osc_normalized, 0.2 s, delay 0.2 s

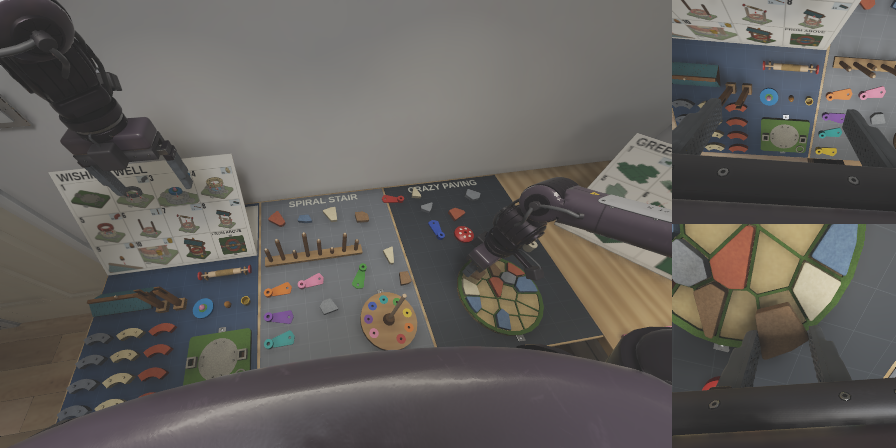R 364 -423 55, 0 0 -100, -39 92 0, 44. L 496 278 346, 0 0 -100, 0 -100 0, 110. Base. Head -8 56. Camera 125 -11 704, 55 -8 -83, -14 -99 0

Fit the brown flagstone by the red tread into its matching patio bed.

[0.000, 0.000, 0.000, 0.000, 0.000, 0.000, 0.35, 0.000, 0.000, 0.000, 0.000, 0.000, 0.000, -1.00, 0.000, 0.000, 0.000, 0.000, 0.000]
